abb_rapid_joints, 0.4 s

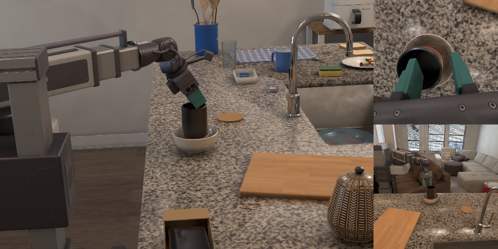R joints 53 52 49 -14 -62 -152, 374 -491 1088, 11 -50 -86, -98 -22 0, 44. Torso joints 775. Base. Camera -1387 -424 1609, 95 -2 -32, -3 -100 -5
MoveAbsJ [52.8,52.2,49.3,-13.7,-62.3,-152.2], vmax, fine, tool0;
g_MoveTo 44.0;
Set_torso [775.5];
Set_base [0.0,0.0,0.0];

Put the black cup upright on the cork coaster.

Set_torso [733.7];
Set_base [-0.1,0.0,0.0];
